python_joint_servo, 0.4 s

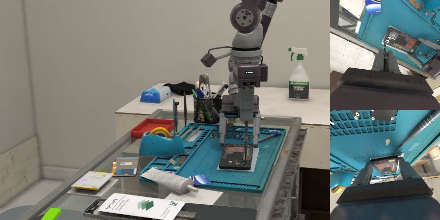R joints -20 43 57 61 76 37 -148, 402 75 25, -8 59 -80, -99 -14 0, 74. L joints 5 14 38 111 1 16 -166, 357 214 140, 0 0 -100, 34 -94 0, 14. Torso joints 919. Base. Camera 121 1414 486, 33 -91 -26, -94 -33 -3
right.servo_j([-0.348, 0.746, 0.992, 1.063, 1.324, 0.649, -2.580])
right.gripper.move(0.074)
left.servo_j([0.084, 0.253, 0.670, 1.937, 0.011, 0.279, -2.891])
left.gripper.move(0.014)
torso.move(0.919)
base.move(0.000, 0.000, 0.000)

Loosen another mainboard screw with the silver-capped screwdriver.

right.servo_j([-0.348, 0.746, 0.992, 1.063, 1.324, 0.650, -2.580])
right.gripper.move(0.068)
left.servo_j([0.082, 0.263, 0.677, 1.932, 0.011, 0.267, -2.889])
left.gripper.move(0.000)
